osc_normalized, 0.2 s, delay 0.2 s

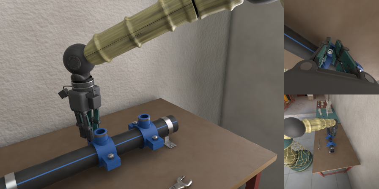R 853 30 95, 0 1 -100, 43 -90 0, 16. Camera 250 182 453, 80 -46 -37, -51 -86 -4

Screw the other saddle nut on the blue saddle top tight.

[-0.011, -0.049, -0.001, -0.006, -0.007, -0.673, 0.84]
